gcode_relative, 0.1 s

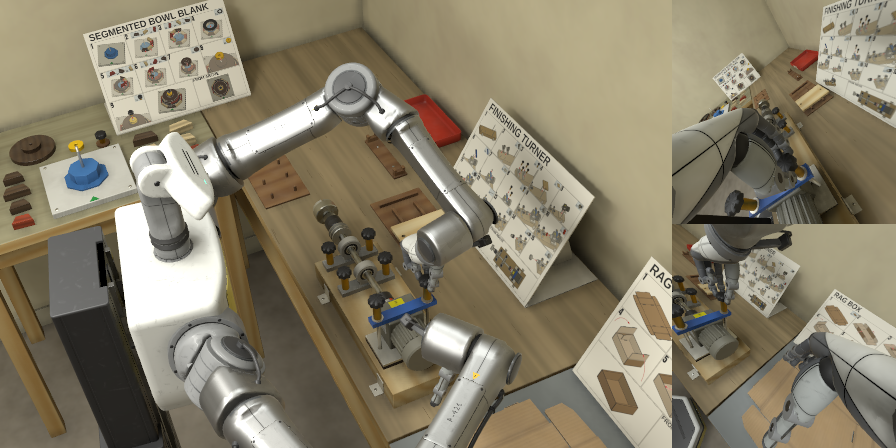R 478 -265 248, -22 12 -97, 89 43 -15, 104, tips 9 -10 133, 25 112 135, 6 113 135, -11 113 131. L 519 15 214, 1 0 -100, 11 -99 0, 23, tips 15 -30 134, 26 -68 136, 7 -70 136, -11 -45 61. Base. Camera 127 -1173 1492, 14 73 -66, 96 -26 -9

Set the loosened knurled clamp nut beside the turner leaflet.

T2 G91 G1 X-0.4 Y0.1 Z1.0 A0.1 B0.0 C11.3 S8.1
